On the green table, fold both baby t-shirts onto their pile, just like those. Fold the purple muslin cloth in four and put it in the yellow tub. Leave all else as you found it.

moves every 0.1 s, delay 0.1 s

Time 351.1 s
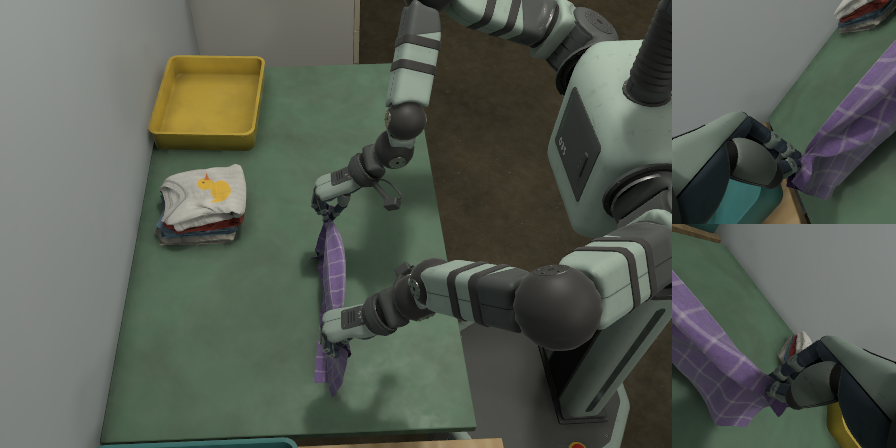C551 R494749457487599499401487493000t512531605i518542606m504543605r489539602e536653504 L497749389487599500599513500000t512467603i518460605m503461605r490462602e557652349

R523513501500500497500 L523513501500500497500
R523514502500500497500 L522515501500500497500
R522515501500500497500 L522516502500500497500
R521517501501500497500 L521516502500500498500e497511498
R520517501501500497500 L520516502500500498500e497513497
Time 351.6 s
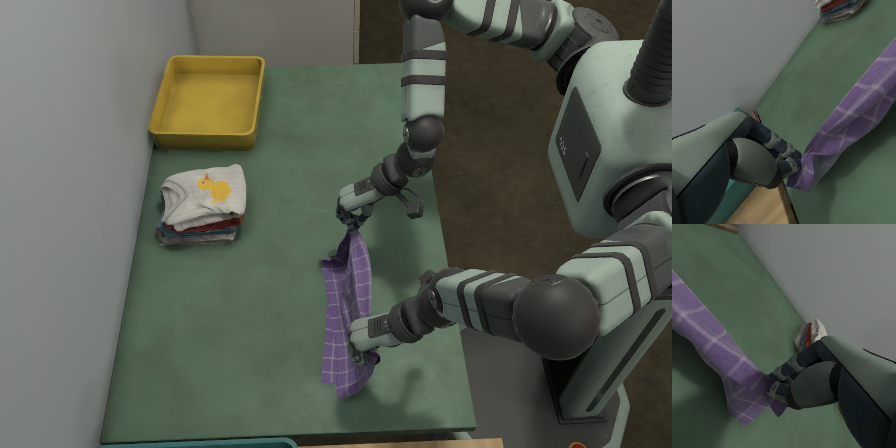C551 R506757457493600499401493493000t512531605i518542606m504543605r489539602e534656501 L509756389493600500600507500000t512467603i518460605m503461605r490462602e557655347

R519518501 L520518501500500498500e497514497
R519519502500500498500 L519519501500500498500e495515500
R518520502500500498500 L518519501500500498500e496515499
R517520501 L517519502500500498500e496516499
R517521501500500499500 L517521501e496518499
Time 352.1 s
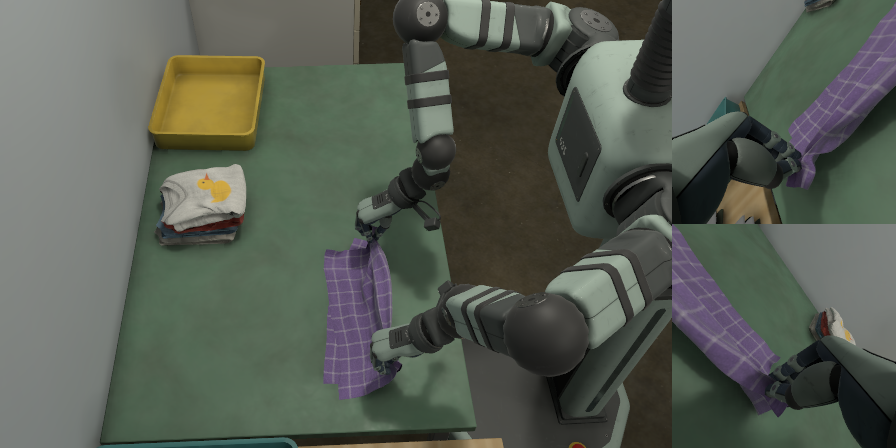C551 R516768458497600500400497493000t512531605i518542606m504543605r489539602e532665495 L520768390497600500600503500000t512467603i518460605m503461605r490462602e555664346

R516521501500500499500 L515521501500500499500e496520499
R513519501500500499500 L513519501
R512517501500500499500 L511516501500500499500
R509513501 L509512501
R506509501 L507509501
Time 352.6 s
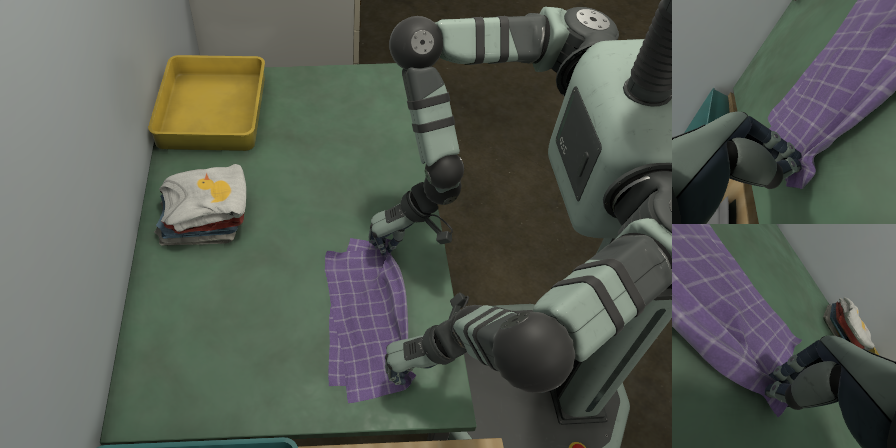C551 R522777458499600500400499493000t512531605i518542606m504542605r489539602e531673492 L526777390499600500600501500000t512467603i518460605m503461605r490462602e554671345

R504505501
R502501501
hold
hold
hold
R501502501i497480490m501490495 L501502501500500501500t505472486
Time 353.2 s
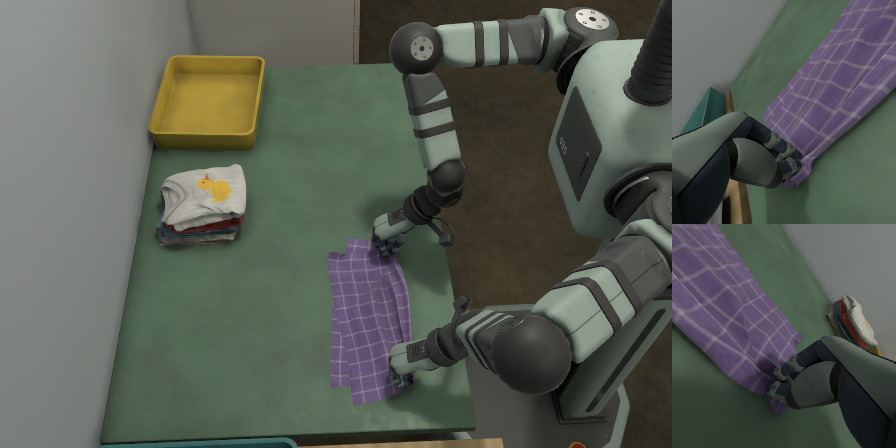C551 R523779458499600500400499493000t512532605i518542606m504542605r489539602e531675491 L527778390499600500600501500000t512467603i518460605m503461605r490462602e553673346

R501504501t503523489i498489494m500497497r500505501 L501504501500500502500t503481492i498510495m501502497r499494501
R502503501t501502497i499507500m499509499r499512501 L500503501t501501499i500492500m500487501r499486501
Rt500487500i500517500m499515500r499520500 Lt501515501i500482501m500479500r500479501
R501502501t501483500i502516500m500513500r500518499 L499502500t501519502i500480500m500481500r500485500
Rt501481501i502518500m500513501 L498501500t501520502i499483500m500484499r501492499
